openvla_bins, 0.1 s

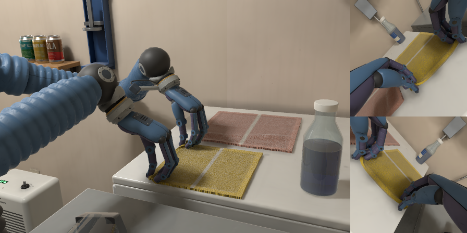R -43 126 759, 9 93 35, 96 0 -27, 9, tips 15 26 144, 23 50 142, 6 51 141, -10 51 138. L 29 70 915, 5 97 25, -84 -10 54, 9, tips 15 -29 144, 23 -52 143, 6 -53 142, -10 -51 138. Camera 371, -5 -95 -31

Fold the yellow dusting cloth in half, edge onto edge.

128 128 128 128 128 128 2 128 129 128 128 126 128 128 126 129 128 127 128 128 128 128 128 128 128 0 128 127 127 128 131 127 128 129 128 128 129 128
